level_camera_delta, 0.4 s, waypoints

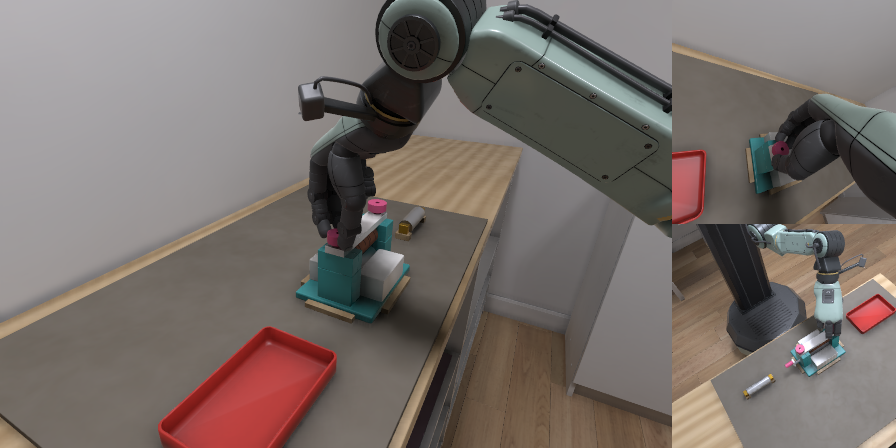R 9 207 444, 1 100 0, -40 0 92, 21, tips 20 36 148, 30 76 149, 7 75 149, -14 51 68. Camera 334, 1 41 91, 100 -2 0

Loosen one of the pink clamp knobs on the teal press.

R500501500500431501485t502521494i499490497m501491497r500500500
